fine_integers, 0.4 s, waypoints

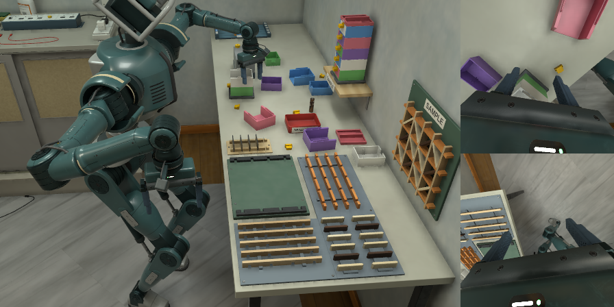R 343 -488 246, 0 0 -100, -90 -43 -1, 110. L 323 467 120, 9 -7 -99, -67 -74 -1, 69. Base. Camera 684 -1199 960, -22 78 -59, 97 26 -1
34347,-48818,24625,-26501,16772,-32,11000,32317,46706,12015,28936,-11203,1650,6904,0,0,0

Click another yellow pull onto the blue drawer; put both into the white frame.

34334,-48829,24617,-26497,16771,-30,11000,28800,42248,9195,24879,-18966,468,3854,8,-2,-3
